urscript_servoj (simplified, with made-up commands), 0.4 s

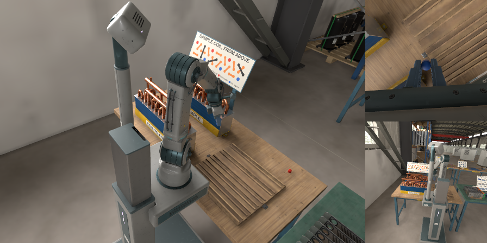R joints -34 -6 -13 138 -21 41 65, 378 67 256, 22 -14 -97, -50 -87 1, 17. Torso joints 536. Base. Camera -426 -605 1097, 50 59 -64, 79 -61 6
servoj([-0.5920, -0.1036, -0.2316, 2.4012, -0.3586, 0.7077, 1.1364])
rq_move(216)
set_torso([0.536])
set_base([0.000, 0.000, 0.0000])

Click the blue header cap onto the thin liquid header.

servoj([-0.7098, -0.1845, -0.0181, 2.3563, -0.3137, 0.9083, 1.3954])
rq_move(254)
